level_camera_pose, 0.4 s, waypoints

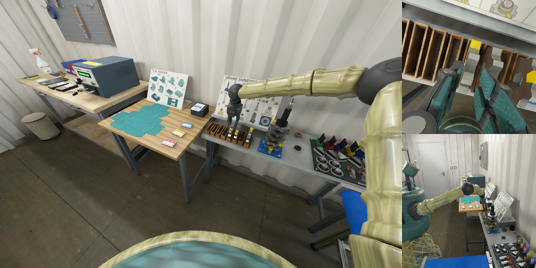R 212 514 726, 11 98 18, 88 -1 -47, 29. Base. Camera 615, 0 65 76, 100 0 0
R553628432511598518588499453029 B500500500

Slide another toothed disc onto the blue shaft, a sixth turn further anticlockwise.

R554635433510598519588500453029
